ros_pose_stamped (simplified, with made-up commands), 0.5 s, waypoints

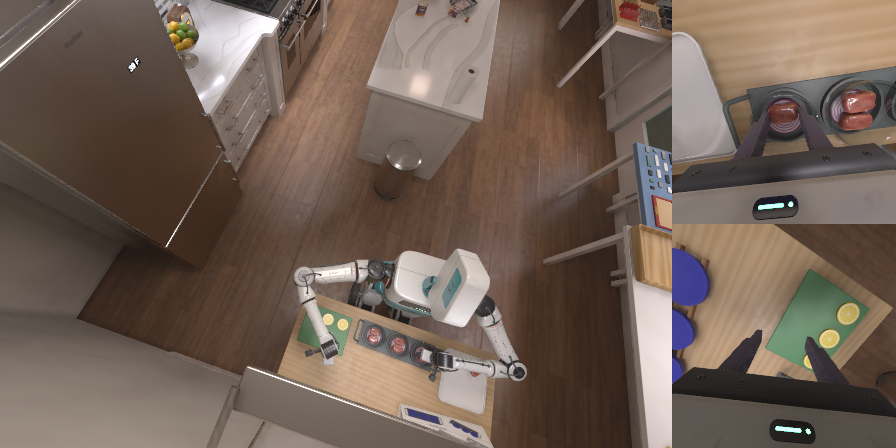R 410 -340 213, 0 0 -100, -94 -33 0, 80. L 311 159 121, 0 0 -100, -6 -100 0, 53. Base. Camera 397 -417 1704, -38 -4 -92, -28 96 8
right_pose: {position: {x: 0.4099, y: -0.3400, z: 0.2126}, orientation: {x: -0.817, y: 0.577, z: -0.003, w: 0.000}}
right_gripper: {position: 0.0803}
left_pose: {position: {x: 0.3111, y: 0.1593, z: 0.1211}, orientation: {x: 1.000, y: -0.028, z: -0.001, w: 0.000}}
left_gripper: {position: 0.0529}
base: {forward: 0.0000, left: 0.0000, turn_left: 0.000}

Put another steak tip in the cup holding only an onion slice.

right_pose: {position: {x: 0.4098, y: -0.3397, z: 0.2128}, orientation: {x: -0.817, y: 0.577, z: -0.003, w: 0.000}}
left_pose: {position: {x: 0.3108, y: 0.1594, z: 0.1164}, orientation: {x: 1.000, y: -0.028, z: -0.002, w: 0.000}}
left_gripper: {position: 0.0679}
